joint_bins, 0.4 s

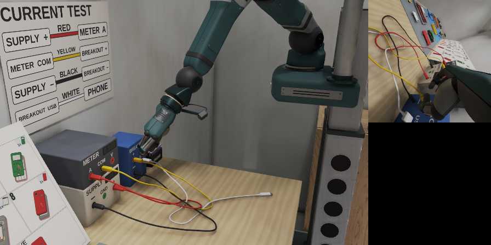R joints -55 49 97 -12 -39, 439 528 924, 45 -2 -89, 8 100 2, 8, tips 19 30 106, 18 63 108, 7 44 66. Torso joints 714. Base. Camera 45 1336 1330, 31 -89 -33, -94 -33 0

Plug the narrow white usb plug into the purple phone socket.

118 109 125 194 220 27 128 128 128 128 128 128 127 127 132 128 128 128 128
